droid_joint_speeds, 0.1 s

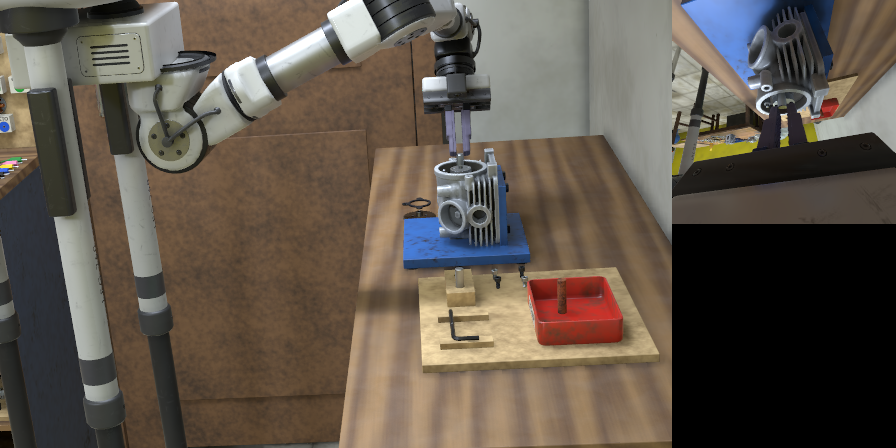R joints 4 117 -106 94 111 -111 -9, 650 214 163, 1 -62 -79, 100 1 0, 11. Torso joints 642. Base. Camera 628 -1573 657, -10 94 -32, 99 8 -8

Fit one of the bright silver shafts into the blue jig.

[-0.01, -0.07, -0.03, 0.02, -0.05, 0.03, 0.04, 0.92, 0.000, 0.000, 0.000, 0.00]
